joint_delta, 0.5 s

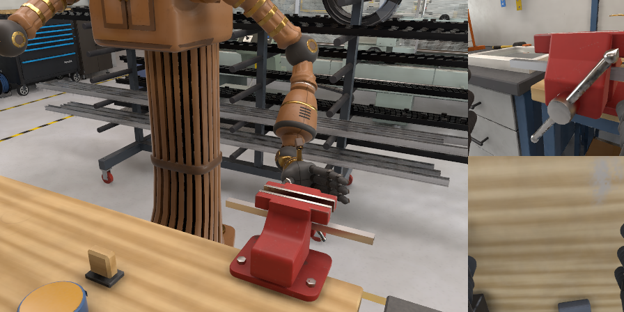R joints 53 0 62 0 -114 -90, 699 -237 234, 0 0 -100, 0 100 0, 126, tips 0 -75 145, 23 74 147, 0 74 147, -23 74 147. L joints -39 38 81 -108 -54 -117, 334 628 66, 85 51 8, 52 -85 -12, 126, tips 0 76 145, 23 -74 147, 0 -74 147, -23 -74 147. Torso joints 915. Camera 1101 818 495, -82 -41 -40, -45 89 0

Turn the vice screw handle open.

R499499502499499500500 L440629515618473528497
